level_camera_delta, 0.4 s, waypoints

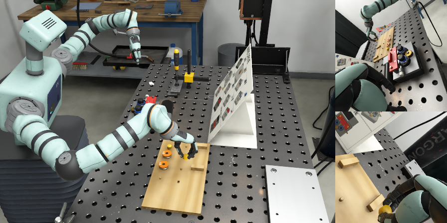R 25 729 819, 0 100 -1, 100 0 1, 11, tips 13 27 104, 18 50 105, 4 50 105. L -181 622 1380, 0 100 0, -37 0 93, 18, tips 12 -18 104, 13 -61 106, 5 -36 62. Camera 814, -3 55 83, 100 5 0

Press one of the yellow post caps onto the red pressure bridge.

R476454572501501500489t502518493i500488496m500493497 L501500500500500500499t500500500i500500500m501500499
